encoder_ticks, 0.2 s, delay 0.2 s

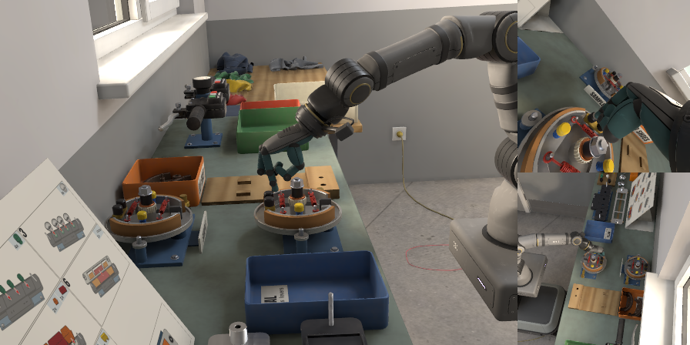R joints 0 11 21 94 -31 35 38, 561 138 103, 13 0 -99, 99 0 13, 0, tips 18 37 68, 15 40 104, 5 37 63. Torso joints 410. Base. Camera 569 1071 463, 2 -94 -34, -100 0 -5
2049,2178,2288,3120,1700,2452,2476,0,18,37,68,15,40,104,5,37,63,410,0,0,2048

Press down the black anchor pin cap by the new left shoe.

2055,2197,2283,3108,1699,2440,2467,0,19,37,68,14,40,105,5,37,63,411,0,0,2048
